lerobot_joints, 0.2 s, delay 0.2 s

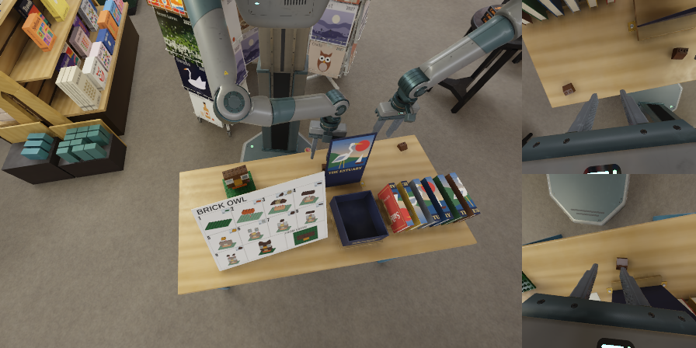R joints 52 -13 -112 90 -136 85 -63, 327 194 76, 16 -2 -99, 5 100 -1, 52. L joints 26 83 -90 131 -146 54 81, 221 434 112, 0 0 -100, 21 -98 0, 52. Torso joints 918. Base. Camera 863 59 910, -46 -10 -88, -12 99 -5
{"right_j1.pos": 52.0, "right_j2.pos": -12.6, "right_j3.pos": -112.0, "right_j4.pos": 89.7, "right_j5.pos": -136.0, "right_j6.pos": 84.7, "right_j7.pos": -63.0, "right_grip.pos": 40, "left_j1.pos": 25.9, "left_j2.pos": 82.6, "left_j3.pos": -89.5, "left_j4.pos": 130.8, "left_j5.pos": -146.5, "left_j6.pos": 53.7, "left_j7.pos": 80.7, "left_grip.pos": 40, "t1.pos": 918.1, "forward.pos": 0.0, "left.pos": 0.0, "turn_left.pos": 0.0}

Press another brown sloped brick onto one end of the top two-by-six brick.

{"right_j1.pos": 51.6, "right_j2.pos": -17.0, "right_j3.pos": -113.1, "right_j4.pos": 83.1, "right_j5.pos": -135.7, "right_j6.pos": 81.1, "right_j7.pos": -68.3, "right_grip.pos": 40, "left_j1.pos": 21.5, "left_j2.pos": 89.3, "left_j3.pos": -90.2, "left_j4.pos": 114.6, "left_j5.pos": -137.6, "left_j6.pos": 32.7, "left_j7.pos": 78.4, "left_grip.pos": 40, "t1.pos": 918.0, "forward.pos": 0.0, "left.pos": 0.1, "turn_left.pos": 0.0}
